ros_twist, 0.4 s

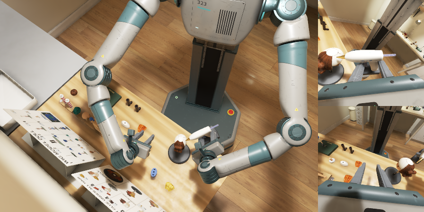R 507 -171 149, -71 8 -70, 10 100 1, 41. L 415 85 166, -83 -18 -53, -50 65 57, 47. Base. Camera 978 92 1423, -44 -18 -88, -32 95 -3

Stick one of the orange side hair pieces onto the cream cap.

right_twist: {linear: {x: -0.078, y: -0.134, z: -0.170}, angular: {x: -0.01, y: 0.14, z: -0.16}}
right_gripper: {position: 0.041}
left_twist: {linear: {x: 0.000, y: -0.001, z: 0.000}, angular: {x: 0.00, y: 0.00, z: 0.00}}
left_gripper: {position: 0.046}
cmd_vel: {linear: {x: 0.000, y: 0.000}, angular: {z: 0.000}}
